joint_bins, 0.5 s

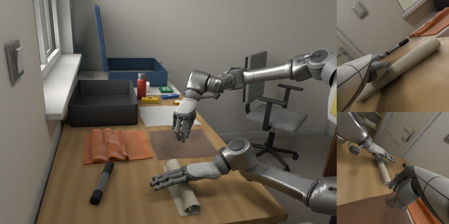R joints 45 56 -43 109 65 -58 10, 676 -208 84, 6 6 -100, 71 70 9, 26, tips 15 29 134, 26 71 135, 7 72 135, -11 43 71. L joints 54 26 -75 87 0 -66 89, 743 7 -15, 36 -2 -93, -93 4 -36, 42, tips 30 -102 104, 29 -155 105, 5 -166 110, -19 -157 105. Torso joints 642. Base. Camera 990 695 551, -24 -90 -36, -97 24 5

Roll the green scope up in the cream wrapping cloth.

128 128 128 128 128 128 128 65 128 128 128 128 128 128 128 128 128 128 128 128 130 125 129 117 130 136 126 112 128 128 128 128 128 128 128 128 128 128 128 128 128 128 128 128
